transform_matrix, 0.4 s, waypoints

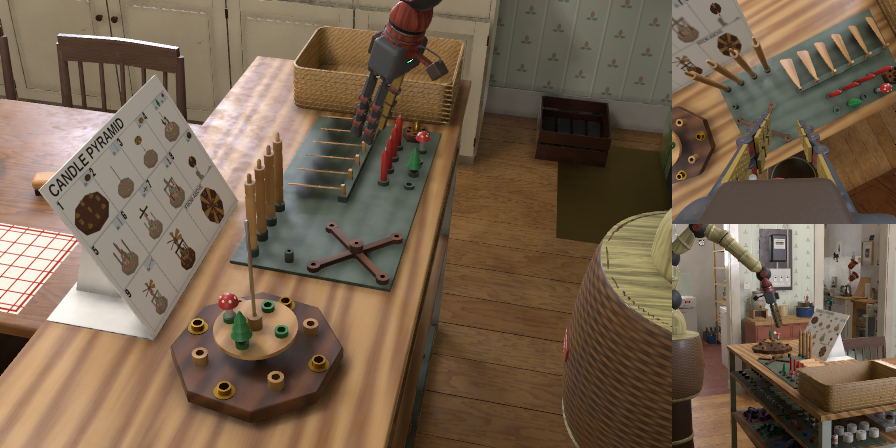R 577 -220 239, 25 -11 -96, -43 -90 -1, 43. Base. Camera 365 1044 907, 18 -80 -57, -97 -23 2
matrix: 0.868 -0.430 0.248 0.577 -0.416 -0.903 -0.110 -0.220 0.271 -0.007 -0.962 0.239; gripper: 0.043
base: 0.000 0.000 0.000

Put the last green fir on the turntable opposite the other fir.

matrix: 0.929 -0.256 0.267 0.551 -0.247 -0.967 -0.066 -0.327 0.275 -0.004 -0.962 0.197
